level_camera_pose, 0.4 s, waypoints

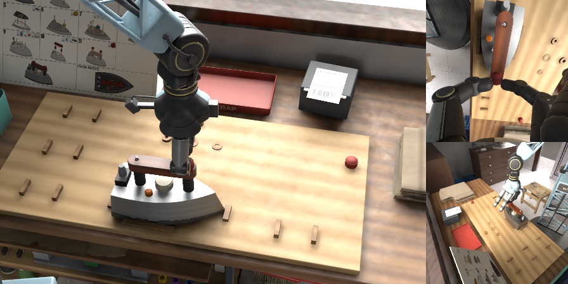R -66 925 883, 1 100 1, 11 -1 99, 13, tips 0 -19 158, 30 124 156, 0 17 160, -30 125 157. Base. Camera 1088, -1 71 71, 100 2 0
R484731471501600501511499599013t500500500i500500500m500500500r500500500 B500500500

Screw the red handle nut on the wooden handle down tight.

R483733471500600502451499587013i500501500m500500501
